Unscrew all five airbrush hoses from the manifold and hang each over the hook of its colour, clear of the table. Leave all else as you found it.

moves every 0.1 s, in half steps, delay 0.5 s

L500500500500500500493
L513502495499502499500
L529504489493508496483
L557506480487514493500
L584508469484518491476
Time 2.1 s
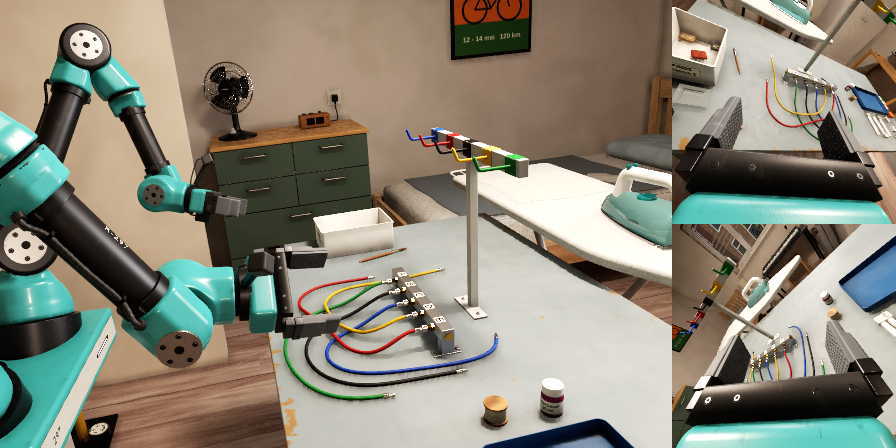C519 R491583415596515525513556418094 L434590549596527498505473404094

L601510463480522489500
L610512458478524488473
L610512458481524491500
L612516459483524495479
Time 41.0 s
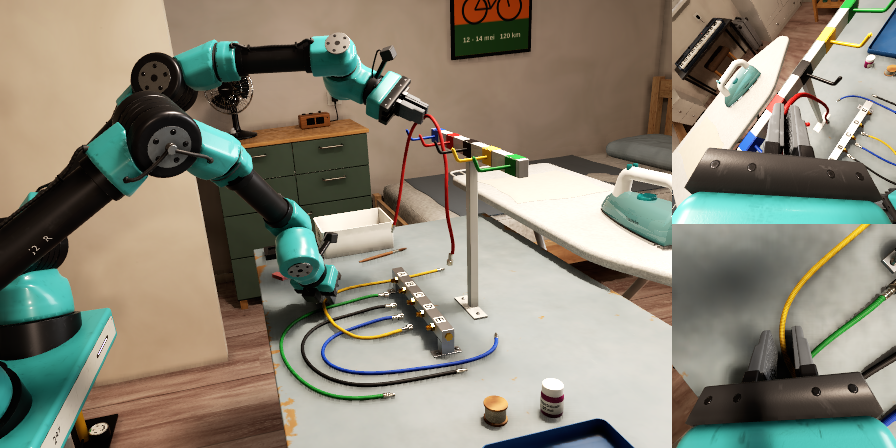C519 R480642526521579558594500466022 L542545525580544459440552439006

hold
hold
hold
L500502500
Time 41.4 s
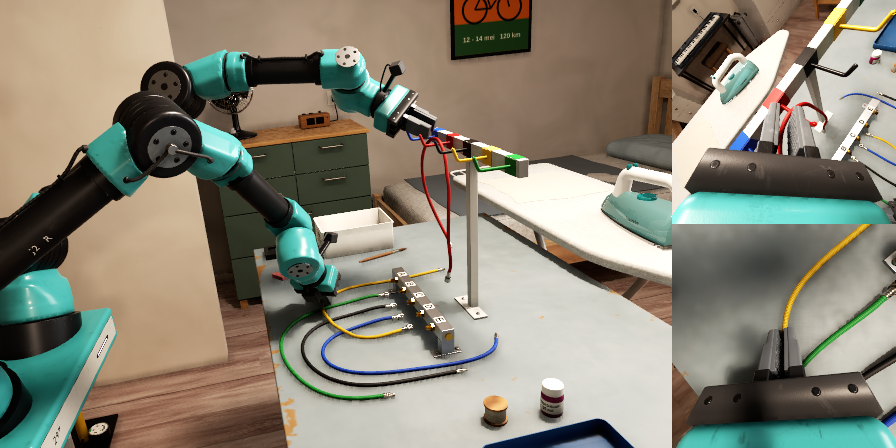C519 R480642526521579558594500466006 L544550525580545460440551439018

hold
L500500500
hold
hold
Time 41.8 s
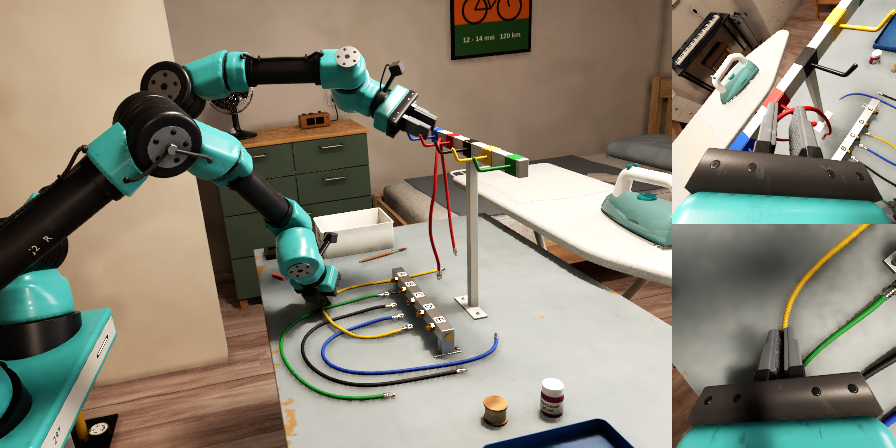C519 R480642526521579558594500466006 L544550525580545460440551439018

hold
hold
R504486498501500499500
R508464497503500494500
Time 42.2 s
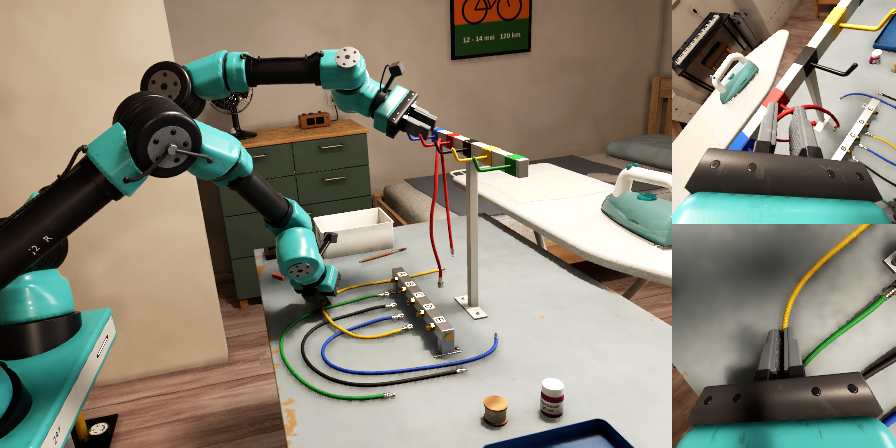C519 R480642526521579558594500466006 L544550525580545460440551439018

R511434497504500493500
R515412495507498493500
R518392492508494491500
R520382491508492491500
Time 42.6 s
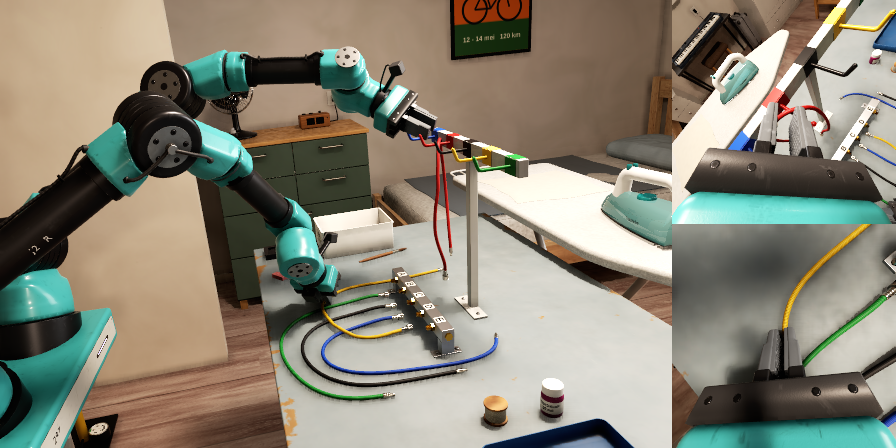C519 R480642526521579558594500466006 L544550525580545460440551439018

R524376489507492490500
R526376486508492488500
R529376483508492488500
R532378481508492488500 L497498500
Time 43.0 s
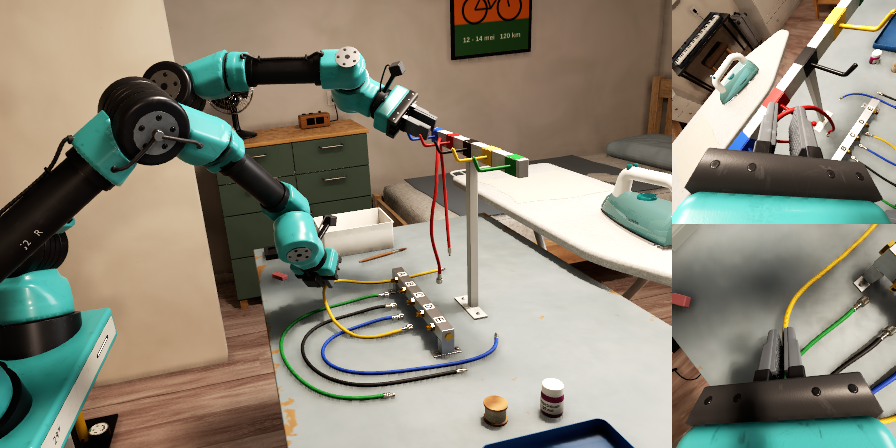C519 R483626525525575561594496467006 L544550525580545460440551439018

R536378479509494487500 L479490505500500503500
R537380475509494487500 L456478509500502506500
R541386467507496487500 L427474511500504508500
R550394459507498487500 L401480509500504511505
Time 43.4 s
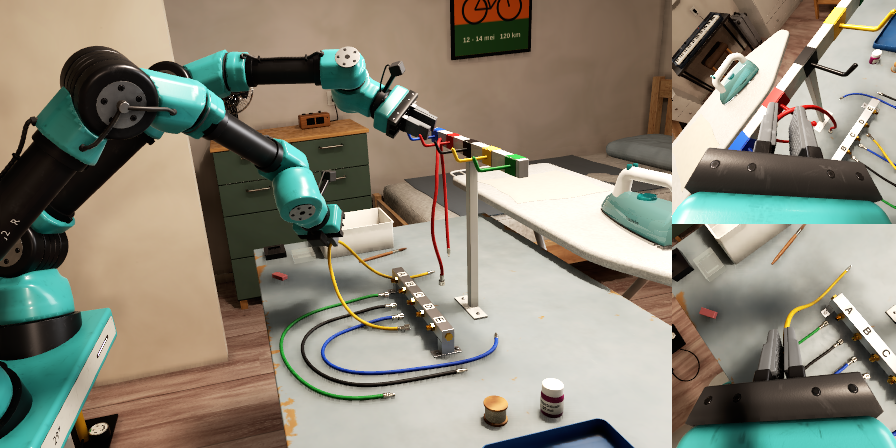C519 R489599522527569567596490472006 L544550525580545460440551439018

R558402447505500486500 L383490505500506511500
R566416436504502487500 L377508494499508513507
R571430427504504490500 L380526479499510516500
R578444417503506491500 L390542460498512517505
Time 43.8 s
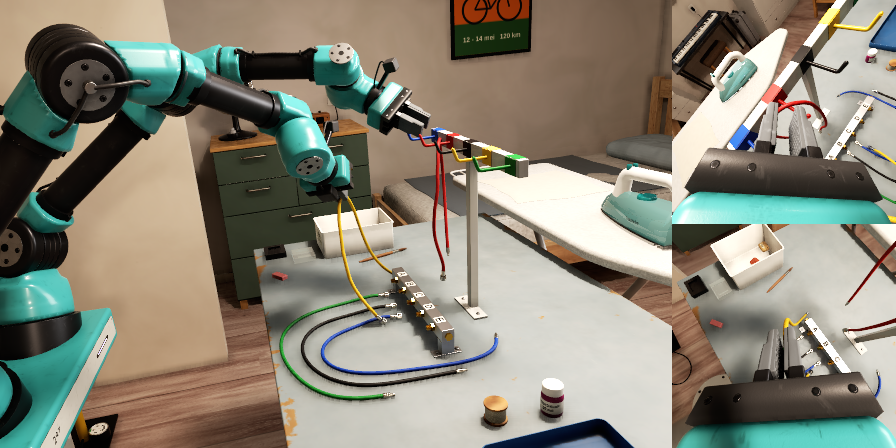C519 R497572517529562573596483476006 L537547526578547459438550439018

R581458414500506492500 L416560438499514516500
R582466412500508492500 L439574419501516517505
R576472418503512491500 L457582408501518517500
R564476429503512491500 L464582404500518514504
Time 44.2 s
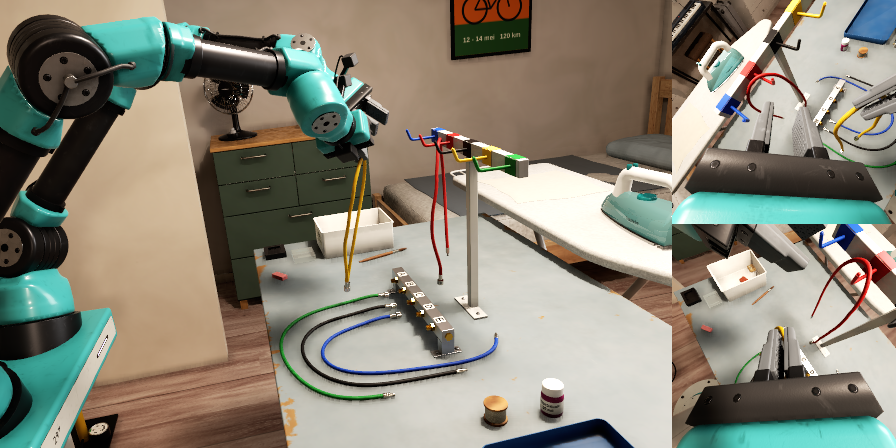C519 R510552504535556575593475475006 L511546526572553455432544442028

R549482447504510493500 L467584403500518514500
R534486463503508494500 L467584406502516516500
R515494484 L467586412502514516500
R504498496501502499500 L466590416500514514500
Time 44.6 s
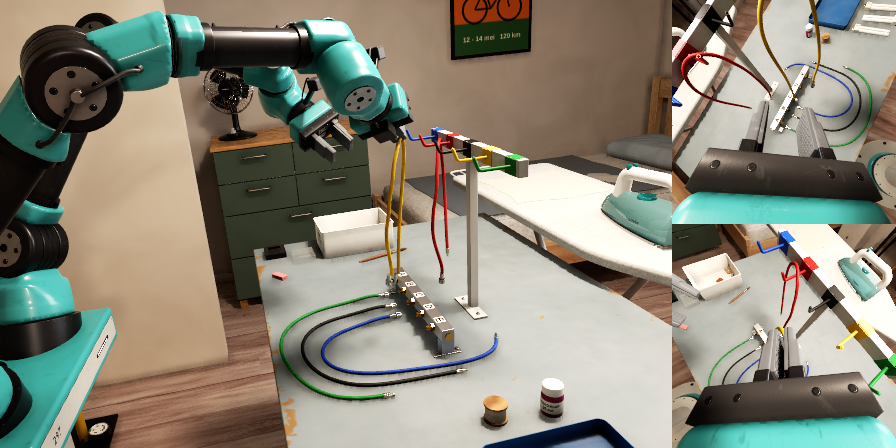C519 R528542485542554573590469470006 L494560511560561448421535450038

L468596423502514516500
R500500500 L467602433502512516500
L465610440503510517500
L467612450503508517500
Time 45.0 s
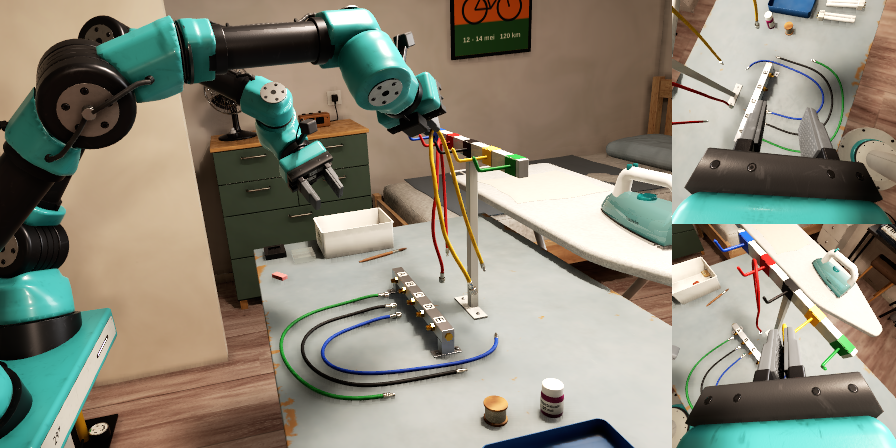C519 R537539475550550571587466464006 L487578490546567442412526460042

L469612460503506517500
L471606470502504516500
L475584480502502513500
L484560488502502510500
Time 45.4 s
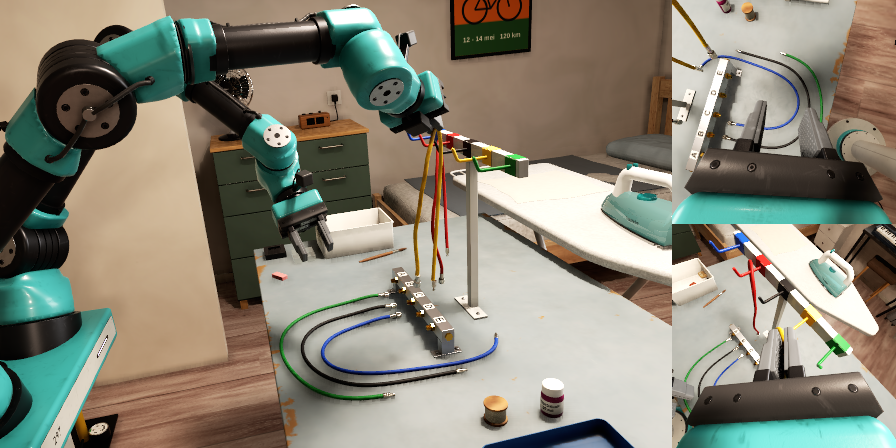C519 R538539475550549571586466463006 L480600474533572439406516469042

L491528495
L497510500
hold
hold
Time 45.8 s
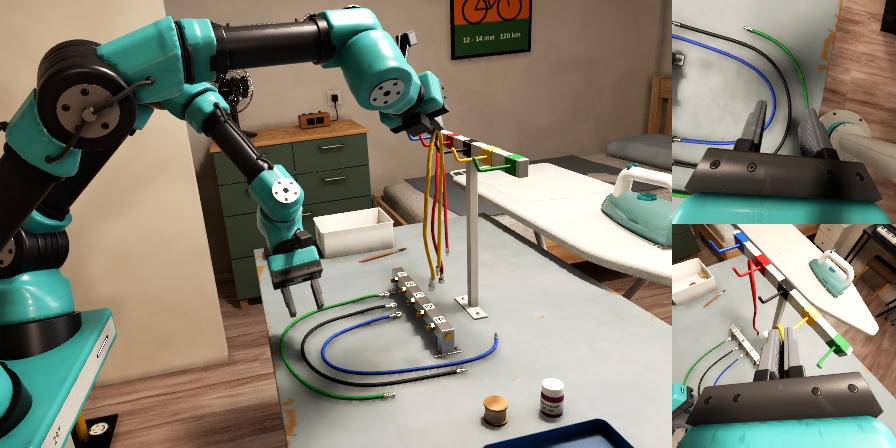C519 R538539475550549571586466463006 L473624466521577440404505473042

hold
hold
hold
hold
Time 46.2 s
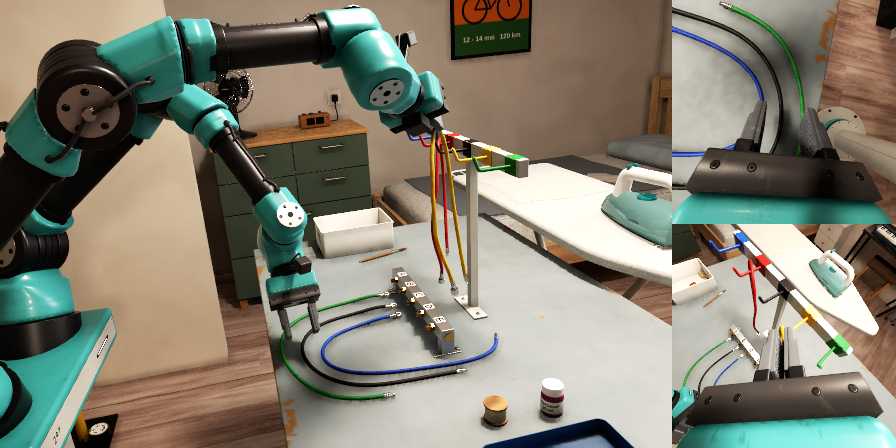C519 R538539475550549571586466463006 L471629465518578440403503474042

hold
hold
hold
hold
